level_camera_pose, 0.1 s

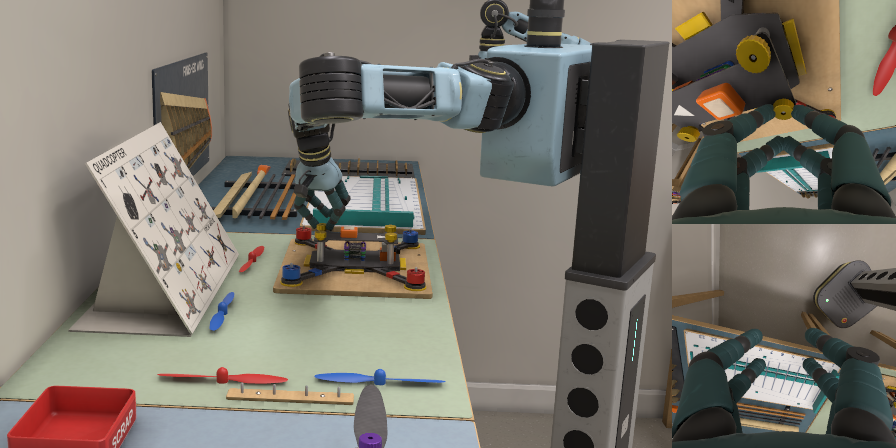R 373 255 2101, 0 100 0, 21 0 -98, 42, tips 19 -29 131, 19 29 131, -19 29 131, -19 -29 131. L -12 421 1637, 15 93 33, -92 1 40, 14, tips 19 15 129, 19 -16 131, -19 -5 127, -19 4 127. Base. Camera 509, 1 26 97, 100 -2 0
R593564775500600500521500402042t500500500i500500500m500500500r500500500 L497605659515593533408501540014t500500500i500500500m500500500r500500500 B500500500

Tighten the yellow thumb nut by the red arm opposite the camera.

Rt500499501 L498605658525593525428501570000t500470482i500546462m500534470r500466470
